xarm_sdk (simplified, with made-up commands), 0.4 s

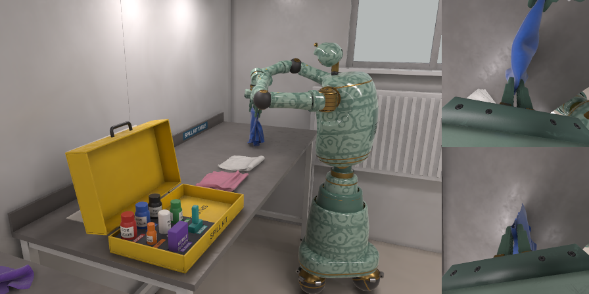R 558 -5 195, 14 1 -99, -81 -57 -12, 10. L 478 116 194, 20 -8 -98, -81 -58 -11, 7. Base. Camera -260 2138 667, 41 -86 -30, -90 -43 -1
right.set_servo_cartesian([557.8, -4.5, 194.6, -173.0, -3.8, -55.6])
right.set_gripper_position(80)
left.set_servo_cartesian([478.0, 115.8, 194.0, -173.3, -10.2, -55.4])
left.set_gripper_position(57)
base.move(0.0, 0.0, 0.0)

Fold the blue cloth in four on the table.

right.set_servo_cartesian([560.5, -8.3, 198.4, -169.1, -3.8, -67.9])
right.set_gripper_position(40)
left.set_servo_cartesian([505.7, 130.8, 198.4, -169.2, -10.6, -68.2])
left.set_gripper_position(53)
base.move(0.0, -0.2, 0.0)
